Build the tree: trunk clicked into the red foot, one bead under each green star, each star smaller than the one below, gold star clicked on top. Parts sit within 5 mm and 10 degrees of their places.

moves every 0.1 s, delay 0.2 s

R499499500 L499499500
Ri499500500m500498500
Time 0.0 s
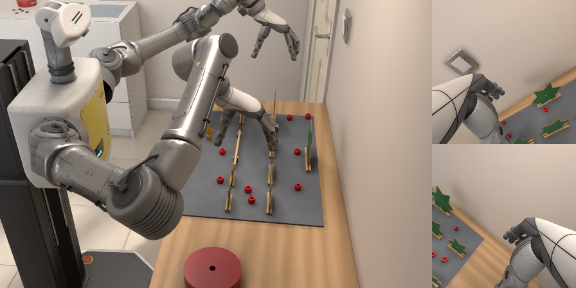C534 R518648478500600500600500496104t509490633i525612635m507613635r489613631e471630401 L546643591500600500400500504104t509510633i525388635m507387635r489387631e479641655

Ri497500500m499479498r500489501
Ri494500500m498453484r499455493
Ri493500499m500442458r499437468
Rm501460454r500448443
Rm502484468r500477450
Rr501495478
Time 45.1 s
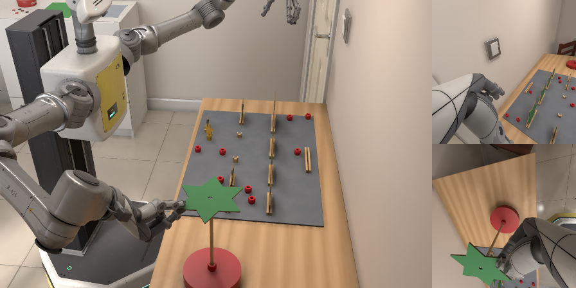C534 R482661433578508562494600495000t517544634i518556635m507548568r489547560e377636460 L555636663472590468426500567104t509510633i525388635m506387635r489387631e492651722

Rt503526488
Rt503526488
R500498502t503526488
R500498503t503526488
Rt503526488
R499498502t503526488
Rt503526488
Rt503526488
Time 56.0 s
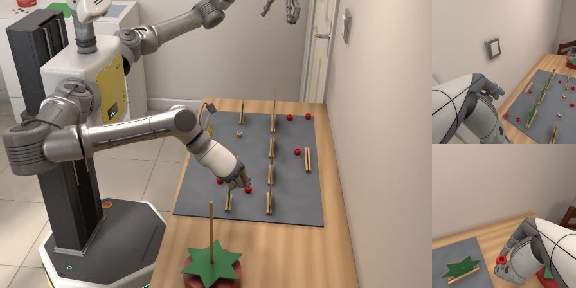C534 R516682484539587530558502419007t516534634i517566635m507548569r489546560e400639458 L554636664472590468426501567104t509510633i525388635m506387635r489387631e492651722

R477462453499520500500
R477466453499520500500
R477472453499519500500
R479477456498518499500
R483485464498515499500
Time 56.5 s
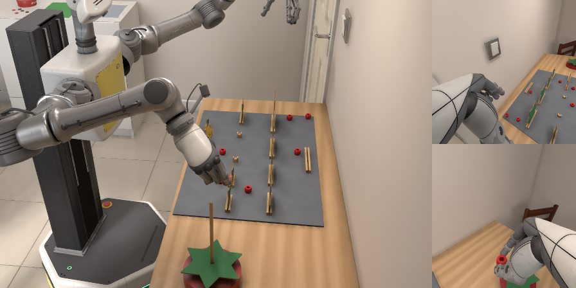C534 R506661459547587513524502403008t516534634i517567635m507549567r489546560e391634460 L554636664472590468426501567104t509510633i525388635m506387635r489387631e492651722

R487494473499512499500
R492503484499507500500
R496508494
R498506499500501500500
hold
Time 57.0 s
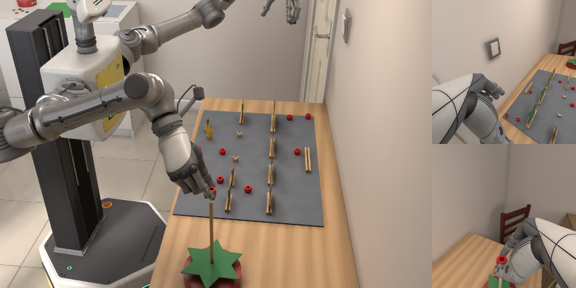C534 R498655441550587501501500400008t516534634i517567635m507549567r489546560e388633460 L554636664472590468426501567104t509510633i525388635m506387635r489387631e492651722

R499500501
hold
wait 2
R499499502
R500499504
R500500503
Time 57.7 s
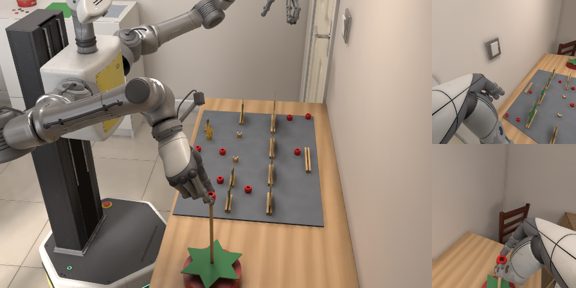C534 R498658440550587500500500400008t516534634i517567635m507549567r489546560e387634460 L555636664472590468426501567104t509510633i525388635m506387635r489387631e492651722

R500502501
R499504501
R499506501
R499507501
R498508500
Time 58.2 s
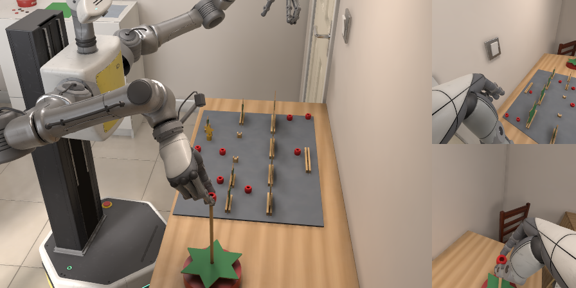C534 R498659441550587500500500400008t516534634i517567635m507549567r489546560e388634460 L555636664472590468426501567104t509510633i525388635m506387635r489387631e492651722

R498514500
R499522501
R499531501
R499538501
R499542501
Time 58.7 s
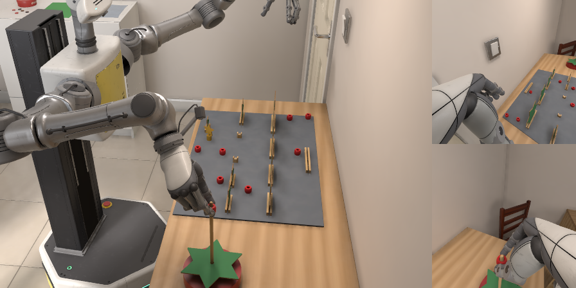C534 R498668441550586500500500400008t516534634i517567635m507549567r489546560e386634460 L554636664472590468426501567104t509510633i525388635m506387635r489387631e492651722

R499542501
R499542500
R499541501e507505498
R499535501e508504498
R499527501
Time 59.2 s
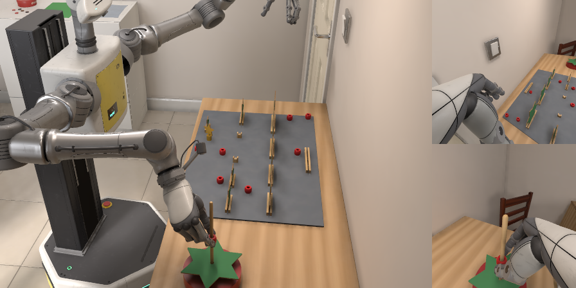C534 R498692441550587500500500400008t516534634i517567635m507549567r489546560e386637459 L554636664472590468426501567104t509510633i525388635m506387635r489387631e492651722

R499521501
R499515501
R499509500
R499505500t501507498i501494499
Rt500502500i500498500
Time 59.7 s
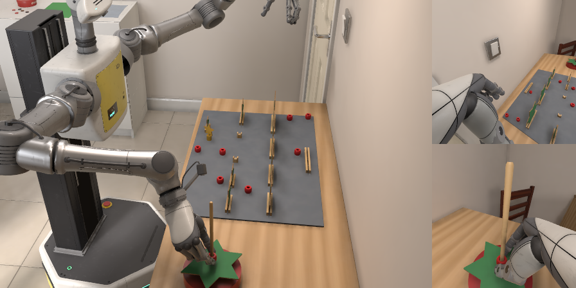C534 R498705441550587500500500400008t516534634i517567635m507549567r489546560e389639458 L555636664472590468426501567104t509510633i525388635m506387635r489387631e492651722

R499500501t500499500i500500499
Ri500500499
Rt500499500i500501500
Ri500501500
Rt500497500i500503500
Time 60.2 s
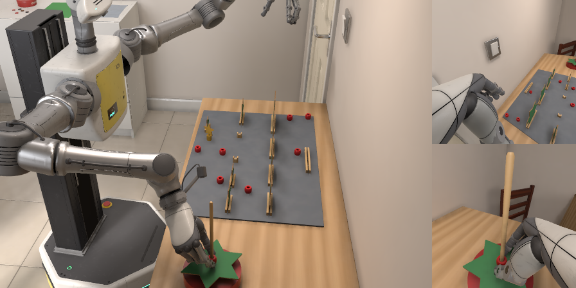C534 R498706441550587500500500400010t515532634i517568635m507548567r489546560e389640458 L555636664472590468426501567104t509510633i525388635m506387635r489387631e492651722

Ri500503500
Rm500500502r500499503
Rt500499500m500499507r500499506
R498498501i500501500m500499505r500499506
R494494501m500499508r500499506
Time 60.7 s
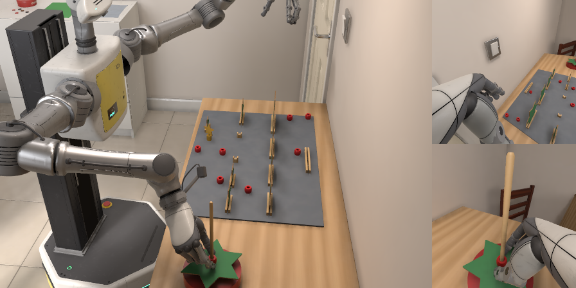C534 R498706441550587500500500400015t515529634i517572635m507548569r489546562e389640458 L555636664472590468426501567104t509510633i525388635m506387635r489387631e492651722

R488489501t501503500i500499500m500500508r500498506
R483483505500499500500t501505500i500496500
R481480510502497500500
R485480519507490499500i500495500
R492483526512483498500t500503499i500497499m500500499
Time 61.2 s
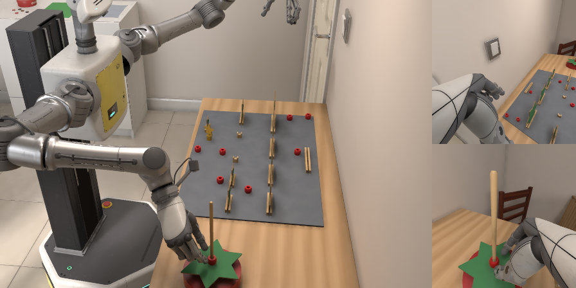C534 R493701442550587501501501400010t516533634i517571635m507547580r489543571e384637459 L554636663472590468426500567104t509510633i525388635m506387635r489387631e492651722

R499486532514478497500t501508498i501493498m500500497r500501497
R505489536514476496500t500501500i500499500m500499500r500501500
R509490540514476495500t500502500i500497500m500499500r500500499
R512491543513476494500t500504499i500495499m500500497r500500497
R515492547511476492500t499497501i499502501m500501501r500500501
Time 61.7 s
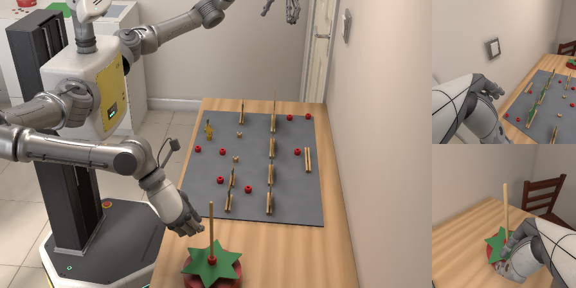C534 R491693460547581535534520408002t517538634i517565635m507547579r489544570e373633462 L554636664472590468426501567104t509510633i525388635m506387635r489387631e492651722

R518494550510476491500r500500502
R520494553508478491500t499495501
R521495555506480491500i500501500
R522495557503481491500
R523494558501483491500
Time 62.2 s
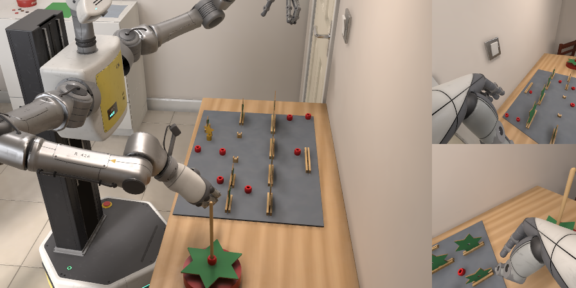C534 R499689487534567565571527435006t516535634i517567636m507547580r489544571e377635461 L555636663472590468426500567104t509510633i525388635m506387635r489387631e492651722

R523494558500485492500e538509494
R523494558498486492500e541507496
R523494558495487492500e546505499
R523495557494489493500
R524493557492491494500
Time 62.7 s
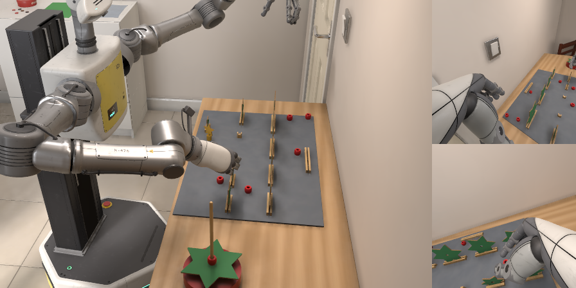C534 R511687518523564573590515459006t516535634i517566635m507547580r489544571e394640458 L555636664472591468426500567104t509510633i525388635m506387635r489387631e492651722

R524493557490492495500
R524493556488493495500
R524493556486493496500e562485525
R524493557484494497500e564481533
R524493558482496498500e565480541
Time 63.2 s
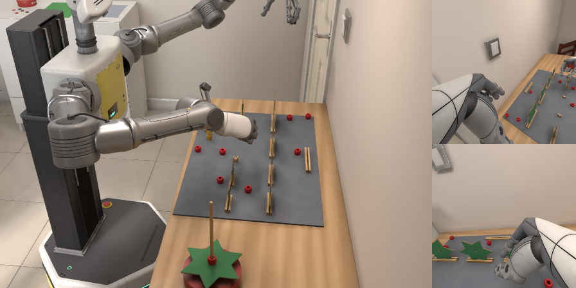C534 R524685549518574565597499474006t516535634i517566635m507547580r489544571e423639463 L555636664472591468426500567104t509510633i525388635m506387635r489387631e492651722

R525493558480497499500e564479549
R525493558478497500500e562476560
R525494557477498502500e557475570
R525495557476498503500e551476579
R524496555475499504500e545481585
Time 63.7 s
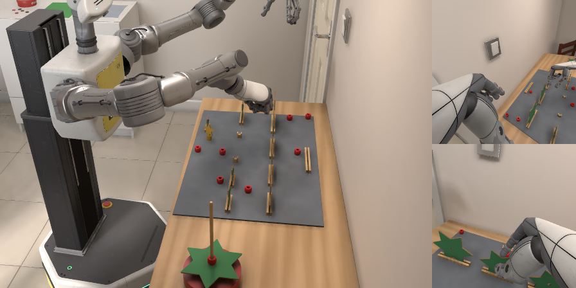C534 R537682579515592536598490484006t516535634i517566635m507547580r489544571e456627487 L555636664472590468426500567104t509510633i525388635m506387635r489387631e492651722

R522497550475500505500e537487587
R518498542479501505500e526494578
R514501533484501504500
R509504521491501502500
R506506511496501501500
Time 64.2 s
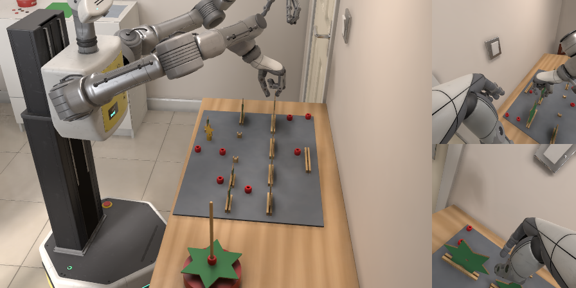C534 R549681605506600496599493489006t516535634i517566635m507547580r489544571e476618530 L555636664472590468426501567104t509510633i525388635m506387635r489387631e492651722

R502504504
hold
hold
hold
hold
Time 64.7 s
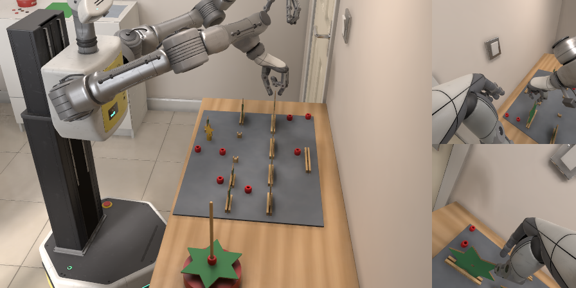C534 R551684609505599489599494488006t516535634i517566635m507547580r489544571e479619543 L555636664472590468426501567104t509510633i525388635m506387635r489387631e492651722

hold
R499499498
hold
R498500498
hold
R499499499
hold
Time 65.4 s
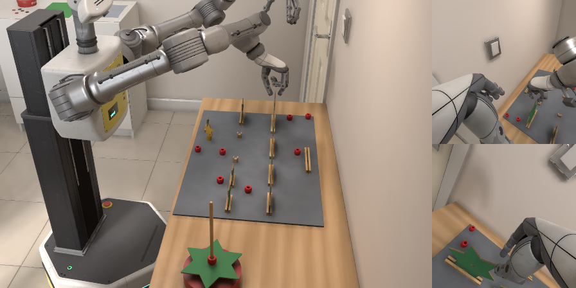C534 R551684609505599490599494488006t516535634i517566635m507547580r489544571e479619542 L555636664472590468426501567104t509510633i525388635m506387635r489387631e492651722

R499502499
R499509499
R500514498500499500500
R500516498
R499513498t500504500i500497500
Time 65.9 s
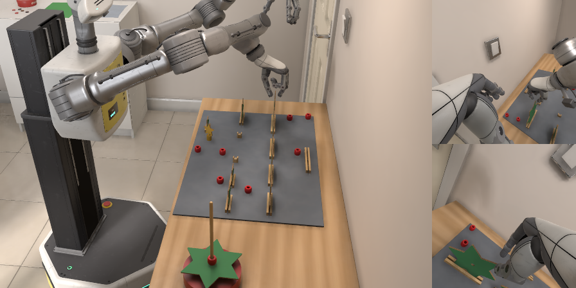C534 R551686609505599490599494488006t516535634i517566635m507547580r489544571e480620542 L555636664472590468426501567104t509510633i525388635m506387635r489387631e492651722

R499507499t501505500i501495500
R499503499t501505500
R498501499t501505500i501495500
R498500499t501504500i500495500
Rt501504500i500495500
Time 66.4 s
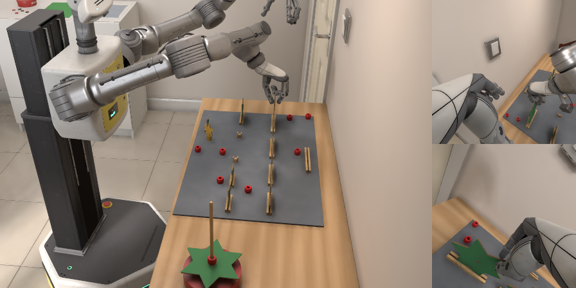C534 R552692608505599490599494489000t517539634i518562636m507547580r489544571e481623542 L555636664472590468426501567104t509510633i525388635m506387635r489387631e492651722

hold
Rt501510497i502490496m500500499r500500499
Rt502520492i504480491m500500496r500500497
Rt503528487i505473486
Rt503527487m500500497r500500497
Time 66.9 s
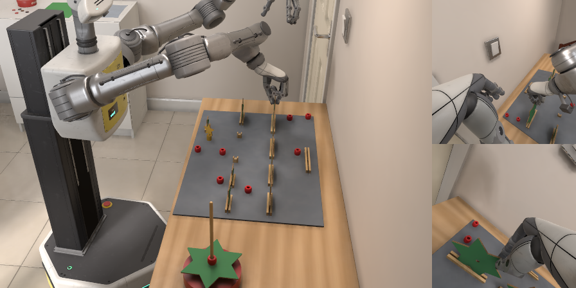C534 R552692608505599490599494489000t517542635i517558636m507547580r489544571e481623542 L555636664472590468426501567104t509510633i525388635m506387635r489387631e492651722

R499495500t503527487i506473486m500500497r500500497
R499488500t503526488m500500497r500500497
R497482495503503500500t502526488m500500497r500500497
R494480488508507501500t503527487m500500497r500501497
R489480475514512502500t503527487m500500497r500501497
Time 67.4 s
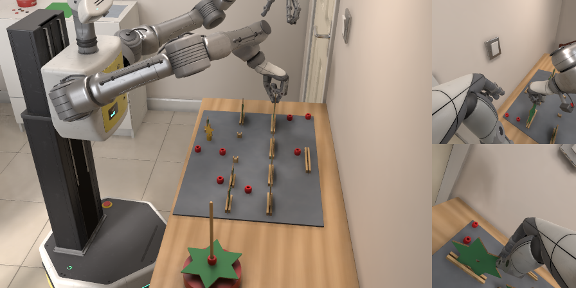C534 R552690609505599489599494489000t518544634i518557635m507548574r489544566e481622542 L555636664472590468426501567104t509510633i525388635m506387635r489387631e492651722

R483482461519517503500t503527487m500500497r500501497
R478483450521519503500t502526488m500500497r500501498
R475484444521519504500t502526488m500501497
R474485442521520505500t502527488r500502499
R473487441520519505500t502527487e463505439
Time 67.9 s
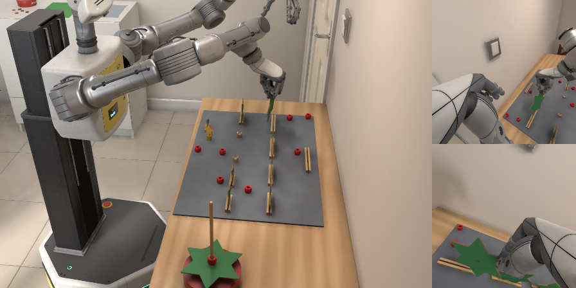C534 R545680594502599516594504465000t518544634i518557635m507548570r489545561e474619521 L555636664472590468426501567104t509510633i525388635m506387635r489387631e492651722

R473487440519518504500t502527487
R472488440519518504500t502527487
R472489439519518504500t502527487
R473490439518517504500t502526488
R472491439517516505500t502526488
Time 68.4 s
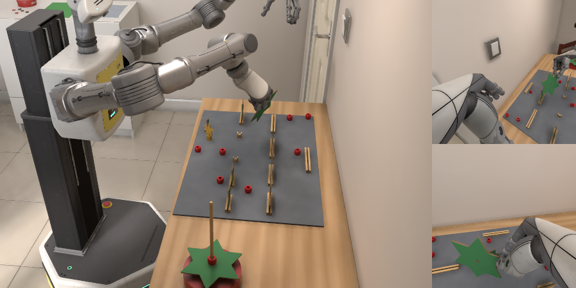C534 R532672564507586550575528441000t518544634i518557635m507549568r489547560e452622487 L555636664472590468426501567104t509510633i525388635m506387635r489387631e492651722

R472491440517516504500t502526488e444512467
R472491440517517504500t502526487e442510473
R472491440517517504500t502526487e443510479
R472492440517517504500t502527488
R472493441517516503500t502527488
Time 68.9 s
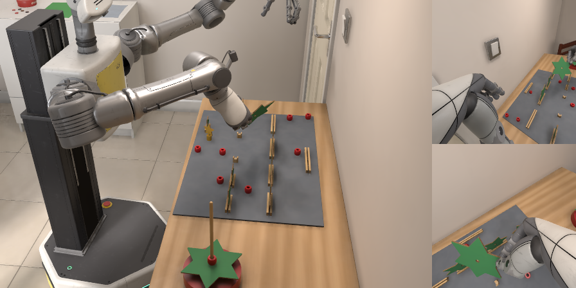C534 R519667532522567571552553433000t518544634i518557635m507549568r489547560e422628466 L555636664472590468426501567104t509510633i525388635m506387635r489387631e492651722

R473493442517516503500t502527488
R473493442516517503500t502527488
R473493442516517503500t502527488
R473494443517517503500t502527488
R473495443517518503500t502527487
